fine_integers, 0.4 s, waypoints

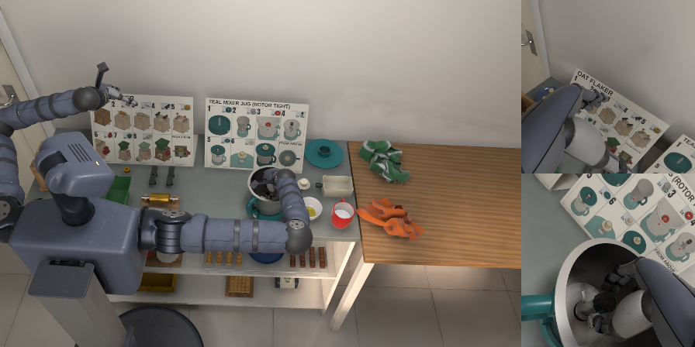R 460 -490 125, 0 -1 -100, 96 29 0, 38, tips 15 20 124, 24 73 126, 7 73 125, -10 40 66, -21 39 60. L 569 26 450, 47 -59 -66, -67 -72 17, 96, tips 15 12 123, 21 -106 124, 4 -106 125, -13 -107 122, -28 -104 102. Base. Camera -536 -444 1460, 63 0 -78, 5 -100 5
46016,-49032,12536,18678,25215,-110,3812,1504,1991,12447,2379,7276,12597,652,7331,12545,-978,3988,6607,-2138,3880,5982,56913,2586,44968,23802,-8252,9648,9600,1503,1197,12309,2111,-10564,12424,397,-10618,12530,-1256,-10691,12154,-2815,-10438,10221,0,0,0

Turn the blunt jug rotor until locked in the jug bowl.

46028,-49078,12507,18702,25209,-115,2279,1518,2850,12447,2388,6486,12510,652,6822,12566,-980,3993,6607,-2139,3878,5978,56919,2578,44964,23803,-8251,9651,9600,1502,1195,12310,2111,-10562,12425,397,-10616,12531,-1257,-10692,12153,-2816,-10437,10222,1,-2,-8
